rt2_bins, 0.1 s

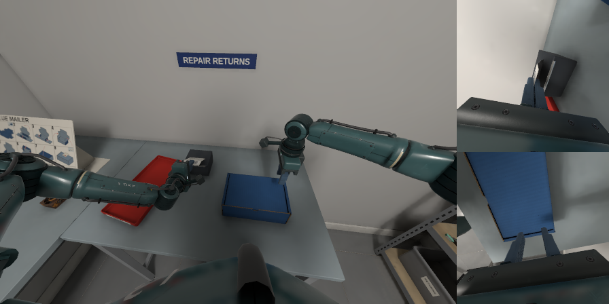R 500 -137 152, 0 1 -100, 100 -1 0, 35. L 553 221 126, 97 -3 -26, -26 -1 -97, 0. Base. Head 7 40. Camera 114 10 579, 76 9 -65, 12 -99 0

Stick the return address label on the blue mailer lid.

0 128 128 128 128 128 128 174 116 115 132 128 124 128 245 128 128 128 128 128
